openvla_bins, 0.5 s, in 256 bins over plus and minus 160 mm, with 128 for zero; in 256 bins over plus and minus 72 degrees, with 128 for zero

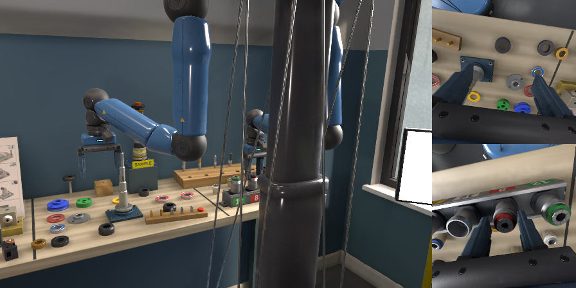R 150 120 1373, -2 97 23, -88 10 -47, 44. L -362 88 1071, -2 97 24, -90 8 -42, 94. Base. Camera 548, 2 -97 -24

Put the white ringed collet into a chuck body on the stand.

116 110 128 128 128 128 127 128 128 128 128 128 128 255 128 128 128
